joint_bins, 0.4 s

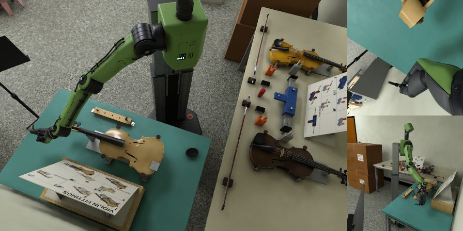R joints -3 54 37 -46 -66, 156 -827 143, -38 -93 3, 16 -9 -98, 0, tips 15 35 125, 17 51 126, 6 45 63, -10 43 56. Torso joints 855. Base. Camera 775 -236 1289, -43 13 -89, 23 97 3

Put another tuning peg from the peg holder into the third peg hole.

178 116 118 59 110 0 128 128 128 128 128 128 128 128 128 128 128 128 128 128 128 128
